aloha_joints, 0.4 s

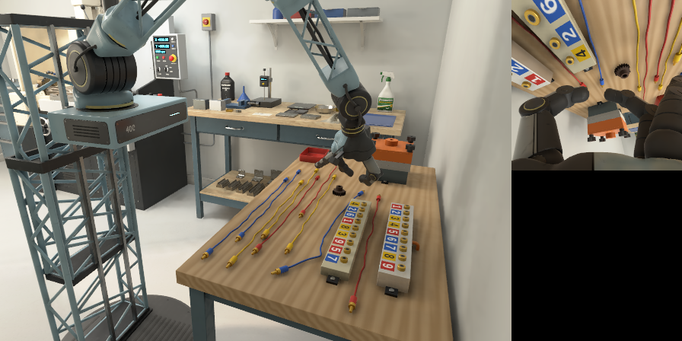R joints 18 54 39 104 -21 20 -124, 730 246 973, 10 42 -90, -85 50 13, 24, tips 0 -25 158, 30 123 158, 0 22 160, -30 124 157. Torso joints 649. Base. Camera 775 -762 1350, -32 88 -35, 94 34 0
[0.307, 0.951, 0.687, 1.821, -0.359, 0.354, -2.160, 0.16, 0.000, -0.025, 0.158, 0.030, 0.123, 0.158, 0.000, 0.022, 0.160, -0.030, 0.124, 0.157, 0.649, 0.000, 0.000, 0.000]

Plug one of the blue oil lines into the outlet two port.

[0.207, 1.008, 0.671, 1.782, -0.329, 0.208, -2.060, 0.15, 0.000, -0.024, 0.158, 0.030, 0.125, 0.157, 0.000, 0.022, 0.161, -0.030, 0.124, 0.157, 0.649, 0.000, 0.000, 0.000]
